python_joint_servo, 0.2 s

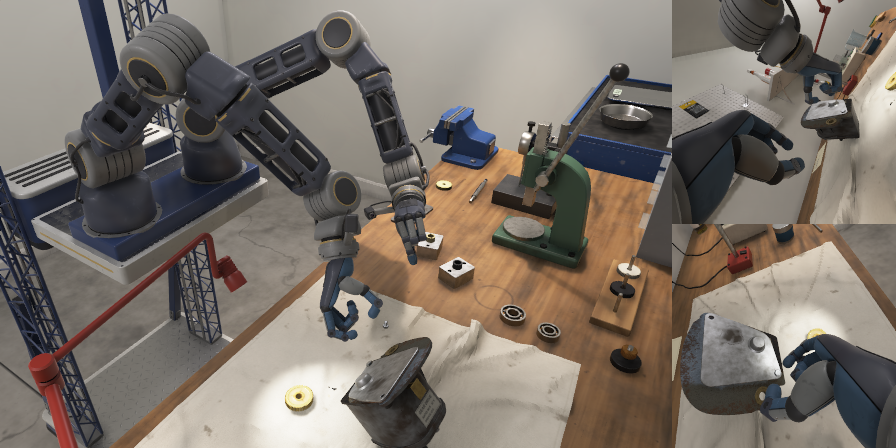R joints 10 45 27 99 94 -49 42, 820 -153 132, 86 -4 -52, -37 -73 -57, 17, tips 14 18 90, 14 60 92, 6 37 63, -8 34 56. L joints 35 59 37 99 -86 -48 7, 802 33 146, 53 -52 -67, -22 68 -70, 6, tips 13 -26 104, 13 -53 105, 5 -36 62, -8 -34 55. Torso joints 625. Camera 1123 -674 704, -48 70 -54, 83 56 -1
right.servo_j([0.177, 0.789, 0.465, 1.729, 1.632, -0.852, 0.731])
right.gripper.move(0.017)
right.move_thumb(0.014, 0.018, 0.090)
right.move_index(0.014, 0.060, 0.092)
right.move_middle(0.006, 0.037, 0.063)
right.move_ring(-0.008, 0.034, 0.056)
left.servo_j([0.602, 1.021, 0.645, 1.735, -1.509, -0.839, 0.131])
left.gripper.move(0.006)
left.move_thumb(0.013, -0.026, 0.104)
left.move_index(0.013, -0.053, 0.105)
left.move_middle(0.005, -0.036, 0.062)
left.move_ring(-0.008, -0.034, 0.055)
torso.move(0.625)

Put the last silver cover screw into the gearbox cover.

right.servo_j([0.126, 0.760, 0.417, 1.780, 1.445, -0.848, 0.880])
right.gripper.move(0.023)
right.move_thumb(0.013, 0.013, 0.090)
right.move_index(0.013, 0.065, 0.092)
right.move_ring(-0.008, 0.034, 0.055)
left.servo_j([0.568, 0.997, 0.631, 1.789, -1.424, -0.757, -0.067])
left.gripper.move(0.007)
